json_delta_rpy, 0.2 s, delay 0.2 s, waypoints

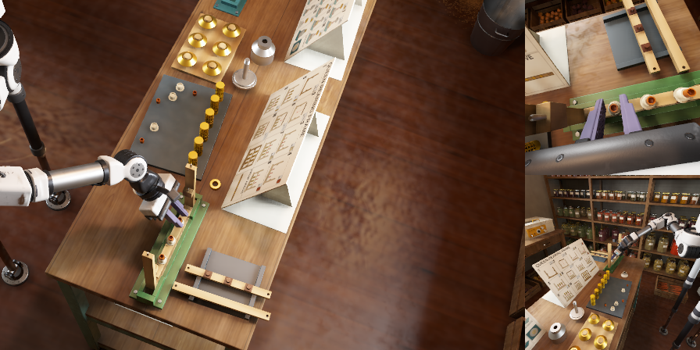R 756 -96 887, 58 -1 -82, -2 -100 0, 23. Base. Camera 1015 -739 2404, -6 49 -87, 94 32 12

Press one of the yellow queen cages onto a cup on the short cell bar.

{"arm": {"position": {"x": -5.0, "y": 0.0, "z": 3.8}, "rotation": {"roll": -0.1, "pitch": 0.4, "yaw": 0.1}, "grip": 0.26}, "base": {"forward": -0.1, "left": -0.1, "turn_left": 0.0}}
